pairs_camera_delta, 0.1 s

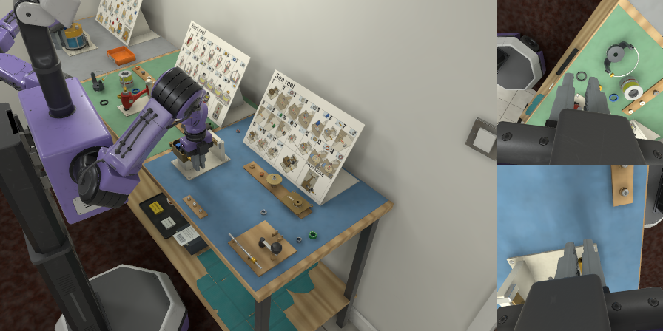R -165 -1 1425, 0 75 67, -79 40 -45, 10. L -746 -480 1708, 0 74 67, 44 -60 67, 17. Base. Camera 1043, 0 -74 -67

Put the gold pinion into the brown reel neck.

R: position x=-1 y=-2 z=+2 rotation rx=+0.4 ry=-0.2 rz=+0.1 grip=-10 | L: position x=+1 y=+0 z=-1 | base forward=+0 left=+0 turn_left=+0.0
